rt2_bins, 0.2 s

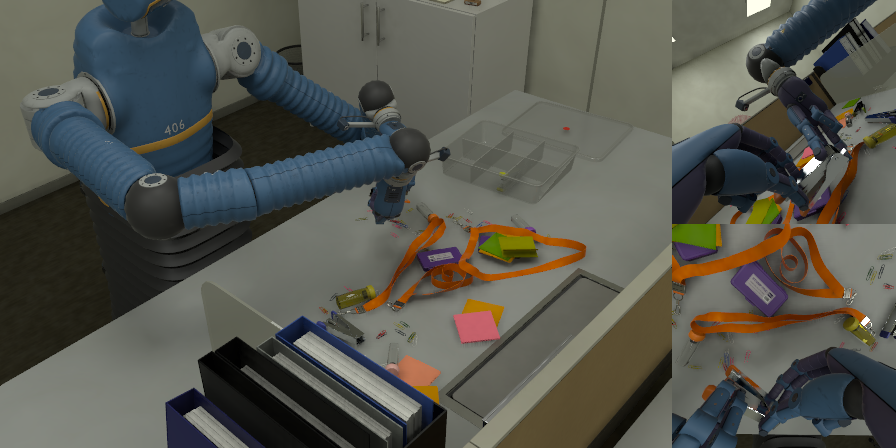R 630 184 144, -79 43 -44, 26 -41 -87, 21, tips 14 25 145, 24 62 143, 7 60 141, -9 36 58. L 638 242 140, 42 -32 -85, -82 26 -51, 16, tips 14 -27 145, 23 -56 142, 6 -59 143, -9 -34 59. Camera 1583 -857 1032, -60 57 -56, 71 70 -5

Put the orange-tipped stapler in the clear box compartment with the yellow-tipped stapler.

0 128 128 129 128 128 128 207 128 126 128 128 131 128 128 130 128 128 128 128 128 128 129 128 128 128 253 128 128 128 128 128 128 128 128 128 128 127 127
